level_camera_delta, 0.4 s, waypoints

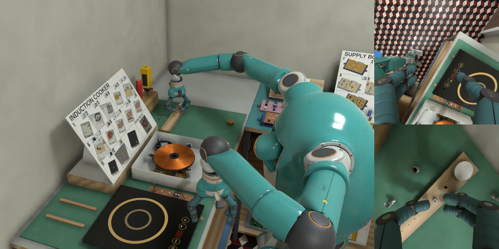R -43 945 1550, 2 100 2, 90 -3 44, 22, tips 0 -20 129, 12 19 131, -12 19 131. L 74 778 708, 1 100 0, -99 1 -12, 78, tips 0 48 146, 12 -47 147, -12 -47 147. Base. Camera 976, 0 55 83, 100 -1 0

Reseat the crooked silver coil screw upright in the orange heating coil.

R500497490501500499495t500502499i500497499m500497499 L500500500500500500501t500500500i500500500m500499500
